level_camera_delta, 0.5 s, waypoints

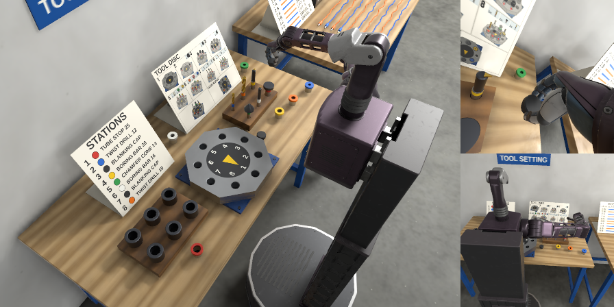R 194 1066 1359, 0 100 0, -47 0 88, 32, tips 13 13 105, 19 58 106, 4 58 105, -8 34 49, -18 33 44. Base. Camera 1997, 1 79 61, 100 -1 0

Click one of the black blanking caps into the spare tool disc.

R456461396499467500485t502534489i498483495m500483493r500501498l500501499 B500500500
